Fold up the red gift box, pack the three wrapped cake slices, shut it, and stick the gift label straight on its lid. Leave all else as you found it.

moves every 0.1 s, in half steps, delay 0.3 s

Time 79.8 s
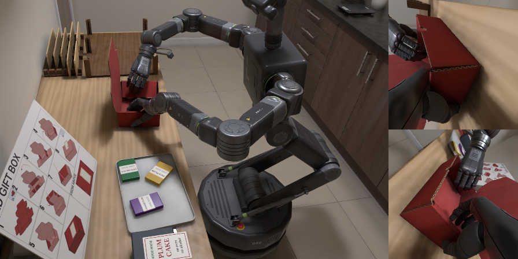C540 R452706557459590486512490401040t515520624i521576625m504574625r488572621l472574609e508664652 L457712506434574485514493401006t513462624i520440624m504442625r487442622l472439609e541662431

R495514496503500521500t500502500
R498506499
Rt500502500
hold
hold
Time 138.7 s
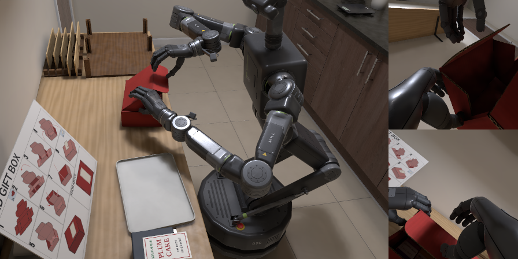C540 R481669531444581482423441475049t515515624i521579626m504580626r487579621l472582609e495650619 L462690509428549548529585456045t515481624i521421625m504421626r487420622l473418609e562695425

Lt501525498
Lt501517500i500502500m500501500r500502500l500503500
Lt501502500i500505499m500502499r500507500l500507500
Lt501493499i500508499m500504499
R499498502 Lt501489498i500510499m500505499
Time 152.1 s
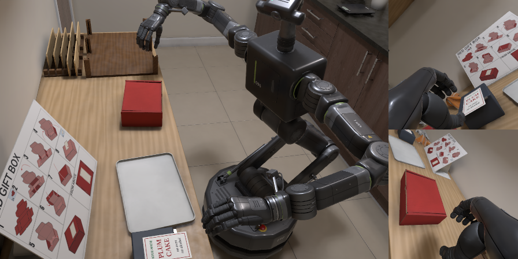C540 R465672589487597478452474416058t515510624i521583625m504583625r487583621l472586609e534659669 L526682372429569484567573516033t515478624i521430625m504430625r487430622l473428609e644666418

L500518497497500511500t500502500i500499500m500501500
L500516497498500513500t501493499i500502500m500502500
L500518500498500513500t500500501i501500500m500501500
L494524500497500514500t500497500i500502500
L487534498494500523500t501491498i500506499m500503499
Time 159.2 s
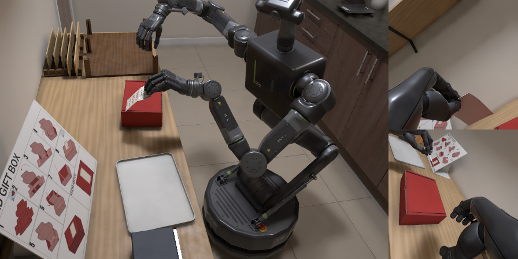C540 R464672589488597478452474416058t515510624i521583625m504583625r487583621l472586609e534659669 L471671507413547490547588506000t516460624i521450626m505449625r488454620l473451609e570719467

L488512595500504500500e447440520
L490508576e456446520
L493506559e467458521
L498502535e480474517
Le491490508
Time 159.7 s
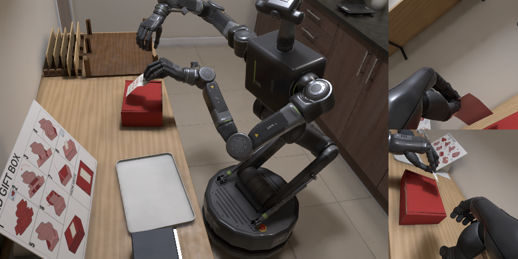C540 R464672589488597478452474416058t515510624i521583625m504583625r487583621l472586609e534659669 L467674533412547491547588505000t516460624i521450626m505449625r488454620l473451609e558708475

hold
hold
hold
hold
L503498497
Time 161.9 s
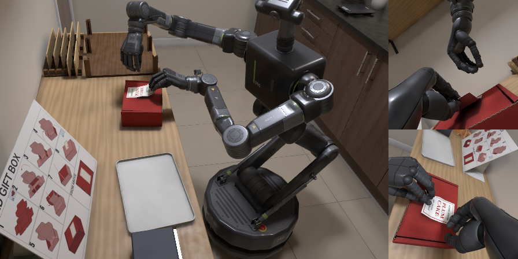C540 R454680555508599507480509402008t515535625i521557625m504558625r487558622l472560609e495665632 L472690540416554493554584505000t516460624i521450626m504449625r488454620l473451609e553698470

R512538461514486492500i500501500 L503498500
R512530469510488496500
R507516482506494497500
R504504493503498500500
Lt503482493m501505497
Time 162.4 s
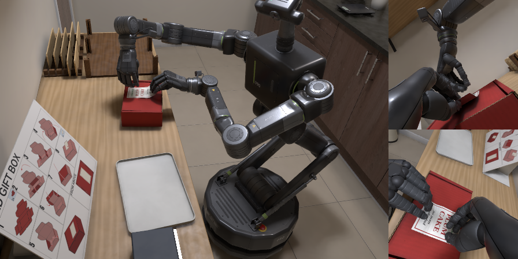C540 R455690541515596524497525403005t515537625i521557625m504557625r487558622l472560609e487666611 L472692540417555493555583505000t516460624i521450626m504449625r488454620l473451609e553696469

hold
hold
hold
hold
R504496499 Lr501502499
R506496497
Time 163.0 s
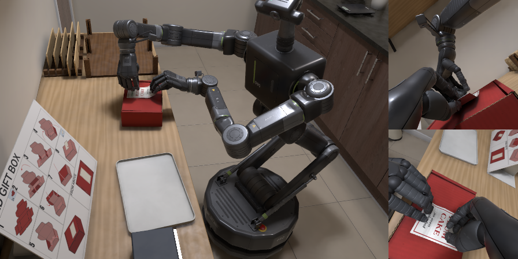C540 R455691540514596525498526403005t515537625i521557625m504557625r487558622l472560609e487666610 L472692540417555493555583505000t516460624i521450626m505449625r488454620l473451609e553696470

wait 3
R501508499
R501520499
R501526501 L503498500
R501522501
R503514500500498500500
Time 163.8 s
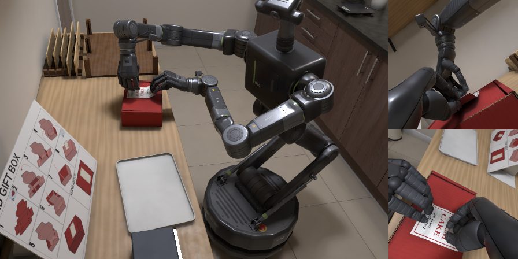C540 R456691540514596525498526403005t515537625i521557625m504557625r487558622l472560609e487666610 L472692540417555493555583505000t516460624i521450626m505449625r488454620l473451609e553696470

Rm500502501
hold
Ri500503501m500504502r500502501
Rm500505502
Lt501491497i499506498m500502499r500501499
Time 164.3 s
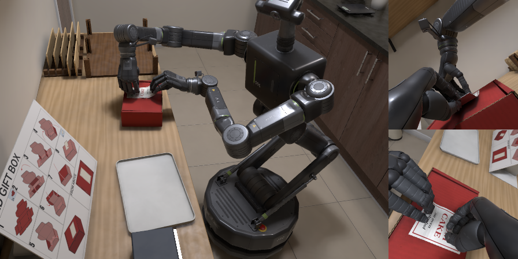C540 R455695539514596525499525403003t515537625i521555624m504554624r487556621l472560609e487668611 L472692540417555493555583505000t516460624i521450626m505449625r488454620l473451609e553696470

Ri500504502m500506503r500503502 Lt501500500i500499500m500501500r500501500
Rm500506503 Lt500501500m500499500r500499500l500499500
Ri500505502m500507503 L506496500t500502500i500498501m500498500r500498500l500498500
R503510503m500507503r500504502 Lt500501500i500496501m500497500r500497500l500497500
Rm500507503 L506496500t500501499i500495501m500496500r500496500l500496500
Ri500505501m500507503 L508498500t500506499i500493499m500493500r500493500l500490500
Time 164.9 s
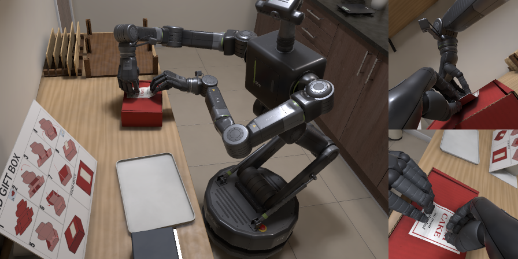C540 R455695540514596525499525403003t515537625i521555625m504555624r488556621l472560609e487668611 L472692540417555493555583505000t516462625i521450625m505449625r488453621l473451609e553696470

Ri500505501m500508503 L508498500t500506499i500488501r500492500l500492500
Ri500506501m499508503 L513498502t499506499i500493499r500491501l500495499
Rr499504502 L520498503i500494500m499498501r499493501l499495500
Rm499508504 L528500503
Rr499505502 L534498503
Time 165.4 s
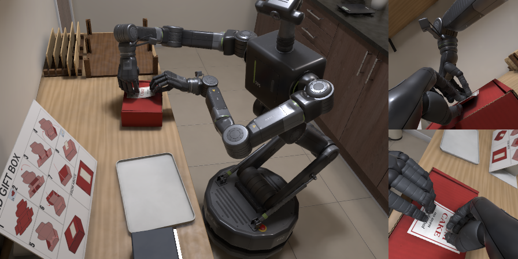C540 R455695540514596525499525403005t515537625i521556625m505556624r488557621l472560609e487668611 L473693540417555493555583505012t516469624i521443626m505441625r488445620l473441609e553697470

Ri500503501 L538496502t499501500l500499500
Ri500502501 L541492502t500499501e501500496
L533488488500502497500t500496501e505494482
Ri500501501 L525480465500506500500e515486455
R501504501m499508504 L510478438500514500500e531480420
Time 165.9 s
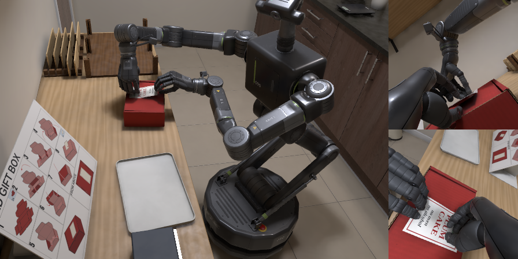C540 R456695540514596524499525403006t515537625i521559626m504557625r488557622l472560609e487668611 L479693541417555493555583505017t515471624i521439625m504440626r487439621l472437609e554698469

R501488501 L493484415500520500500e550474396
R516480502i500499500 L481490399500522500500e564470388
R545480504i500498499r500500499 L477490392500522500500e574464390
R558492505m501497499r500497499 L483500405500522500500e571472412
R544506505i500498499m501494497r500497499 L487512423500518500500e563488439
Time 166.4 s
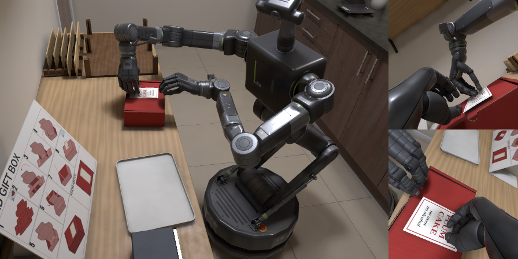C540 R456694540514596525499525403008t515537625i521560627m504559626r487560623l472560609e487668610 L483689530417556500556583500013t515467625i521439625m504440626r487439621l472437609e560695454

R521520502m501493497 L491528450500512500500e546506467
R506524500 L493534476e524518491
R501520499 L500530494e511520500
R501510501
R500500503
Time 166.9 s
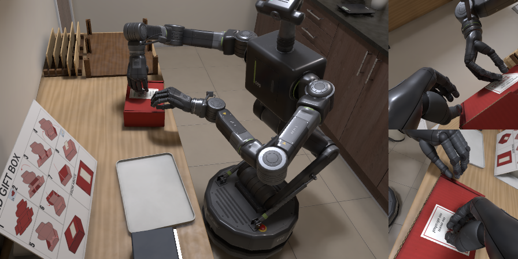C540 R464694541514596525499526403006t515537625i521557625m504559626r487558622l472560609e488669616 L478691509418556513555583490013t515467625i521439625m504440626r487439621l472437609e577690435

R500482503i500501500m499503501 Lt500507502
R515476505m499503501r500502501 Lt500509502
R545478504r500501500 Lt499510502
R555496505m501500500e508498526 Lt499512502
R541510502m501499500 Lt499513503
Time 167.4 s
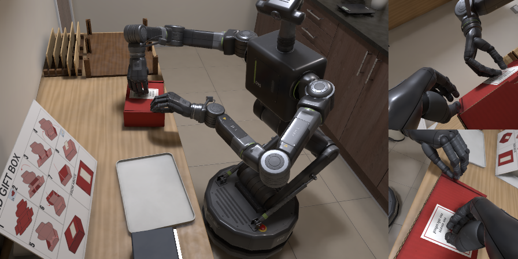C540 R465693541514596525499526403005t515537625i521557625m504557625r487558622l472560609e488668616 L478694508418556514555583490006t515461623i521439625m504440626r487439621l472437609e578692435

R520518500r500499500 L500506500t499513503
R508522500 Lt499514503
R503518500 Lt499515503
Lt499516503
Rr500502501 Lt499516503
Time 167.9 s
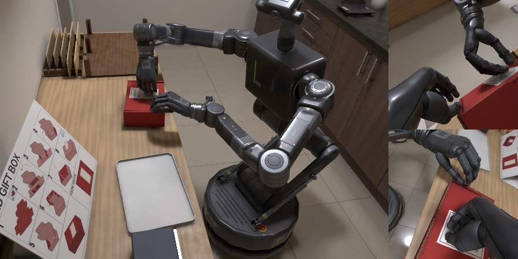C540 R473694542514596525499526403006t515537625i521557625m504557625r487558622l472560609e490669620 L478694508418555514554583490008t515462623i521439625m504440626r487439621l472437609e578692435

Rm499503502r500503501 Lt499517503
Rm499504502 Lt498518503
R503508500r500504501 Lt498519503
R507508487m499505503 Lt498520503
R512506472i501501501r500505502 Lt498520503
R513504462i501503502m500507504 Lt498521503
R509504466m500508504r499506503 L501510499501500499500
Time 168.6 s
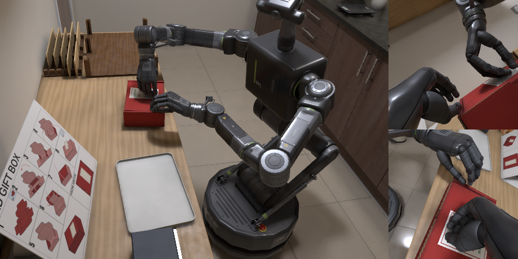C540 R474696541514596525499525403003t515537625i521556625m504554624r488555620l472560609e490670620 L478694508418555514554583490009t516463624i521439625m504440626r487439621l472437609e578692435

R503506503m500509504 Lt499521503
R498506544i500504501r499506502 Lt499522503
R496508571m500508503r499505502 Lt498522502
R494510575i500500499 Lt497523502
R492510555i500499499
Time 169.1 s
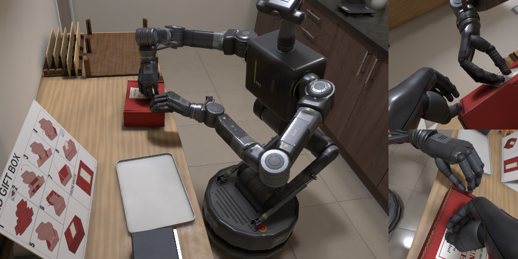C540 R475695537514596525499525403005t515537625i522557626m504557625r488558622l472560609e489670616 L478694508418555515554584491010t516464624i521439625m504440626r487439621l472437609e578692435

R487510529r500502501 Lt497524503
R467510509i500499500m499504502r500501501
R451510498m499503502r500501501 Lt497524503
R458508477r500501501e485494464 Lt497524502
R478508454r499502501 Lt497524502
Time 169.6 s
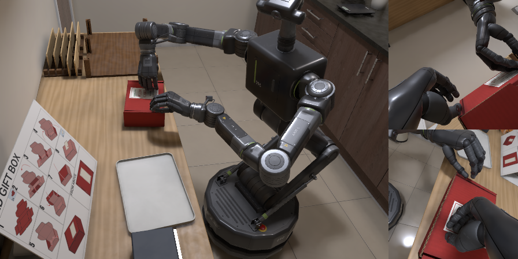C540 R473695549514596524499525403006t515537625i521558625m504559625r487560622l472560609e492670626 L478693508418555515554584491011t516465624i521439625m504440626r487439621l472437609e578692435

R496506435 Lt498524502
R503506428r499505502
R501506441m500508504 Lt498524502
R492506463r499506502 Lt498525502
R471506484i499502500m500509504
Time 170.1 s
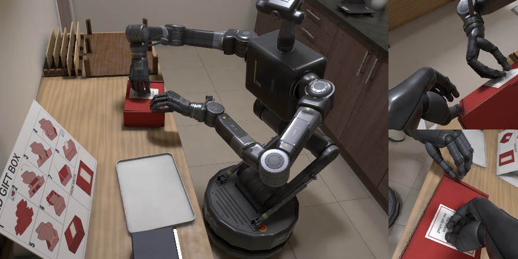C540 R466695538514596525499526403004t515537625i521556625m504555624r487555621l472560609e488669614 L478693509418555515554584491012t515466624i521439625m504440626r487439621l472437609e578692435

R453504495i499501500r499507502
R456506518m499510504
R471508542r500506502
R485510565i501500500
R492512575r500502501
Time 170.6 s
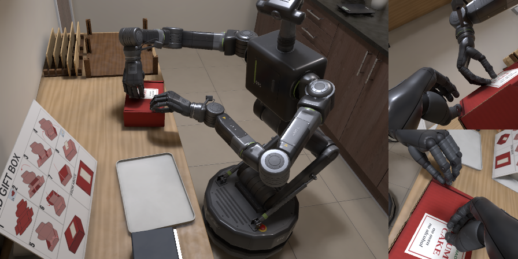C540 R460695533514596525499525403005t515537625i520557625m504557625r487558622l472560609e487668607 L478693508418555515554584491012t515466624i521439625m504440626r487439621l472437609e578692435

R495512561m499505503
R498510538m500504503r500499500 L503510500
R500496520m500503503e504492513 L507486496
R500484511r500498500 L510464490
R503484506m500502502r500498499 L510468490t497521502
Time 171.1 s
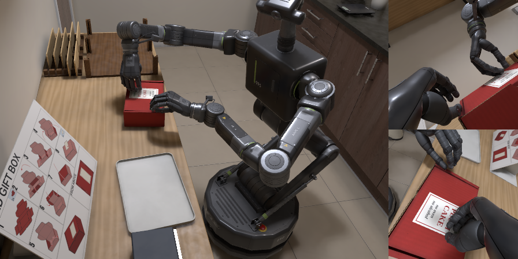C540 R457694546513596524499524403007t515537625i521557625m504560626r487561623l472560609e489669616 L478693508418555515554584491012t515466624i521439625m504440626r487439621l472437609e578692435

R506490500m500497499r500497499 L507484496t498510501
R504494499m500495497 Lt501487500
Lt502479499
Rm500497498 Lt502479498
hold
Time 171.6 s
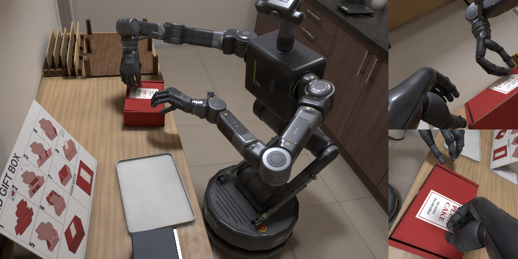C540 R457692548514596525499526403007t515537625i521557625m504561628r487558622l472560609e489667618 L479688507418556515555583491036t513490627i521439625m504440626r487439621l472437609e578688433

R506482497t500495500i500505500m500505500r500505500l500505500 L506484480t501500499i500495500m500494500r500494500l500494500
R511454492t500489500i500511500m500511500r500511500l499510500 L514458448t500509499i500489500m500489500r500490500l500490500e532460464
R518440502496506504500t500484500i500515500m500512499l500511500 L520438417t500512500i500487500m500487500r500487500l500489500e553442449
R524450524489516508500t500487500i500513500m500512500r500510500l500510500 L523438406l500491500e566442450
R526462553481524512500r500508500l501508500 L520444408t500505500e567450457
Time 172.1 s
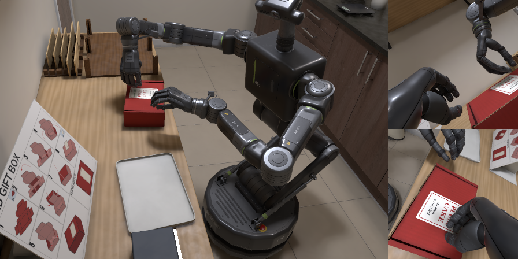C540 R457688547514596525499526403014t515533625i521562625m504562626r487562622l472564610e488665616 L480685503418556514555583491021t515471625i521435625m504435626r487434621l472432609e581684430

R527470568477528514500r500506500 L517452425e559458469
R526474573477528514500 L511468445
R526474570477528514500 L506482472
R526476567480528514500
R527474568480528514500
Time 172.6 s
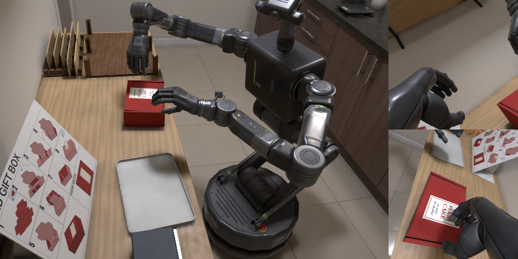C540 R462679557508599510480511403039t515520625i521574625m504573626r487574622l473576610e494665631 L484672483418556514555583491039t515480625i521426625m504426626r487425621l473424609e594674421

R528474570477526514500
R530474568477526514500
R528476567480526514500
R526476564480526514500
R520482547484520510500
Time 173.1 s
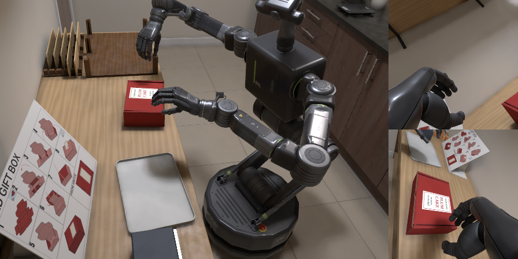C540 R468673574496599490457489410039t515520625i521574625m504574626r487574622l473576610e514663657 L484671481418556515555583491040t515480625i521426625m504426626r487425621l473423609e597672420

R512490524
hold
R499498499500500500500
hold
hold
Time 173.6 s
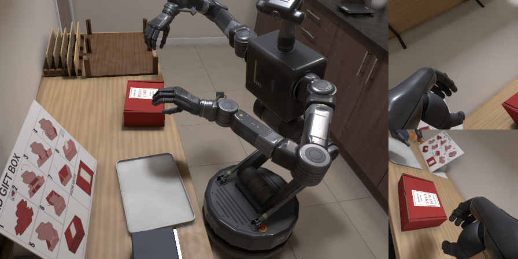C540 R472669586485597479445474421039t515520625i521574625m504574626r487574622l473576610e537657671 L485671481418556514555583491040t515480625i521426625m504426626r487425621l473423609e597672420

hold
hold
hold
hold
hold
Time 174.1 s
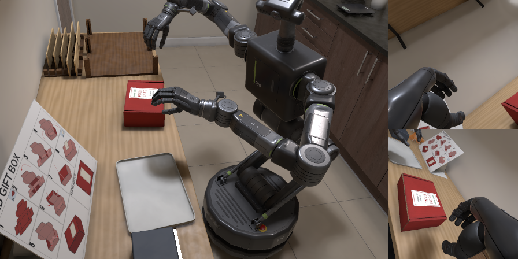C540 R472669586485597479445474421039t515520625i521574625m504574626r487574622l473576610e537657671 L485671481418556514555583491040t515480625i521426625m504426626r487425621l473423609e597672420

hold
hold
hold
hold
hold
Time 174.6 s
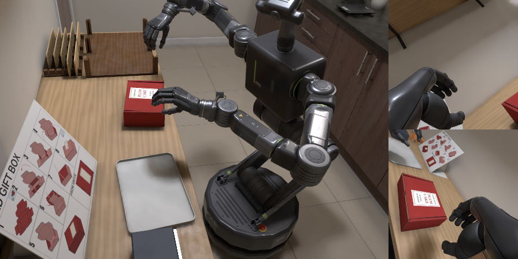C540 R472669586485597479445474421039t515520625i521574625m504574626r487574622l473576610e537657671 L485671481418556514555583491040t515480625i521426625m504426626r487425621l473423609e597672420

done
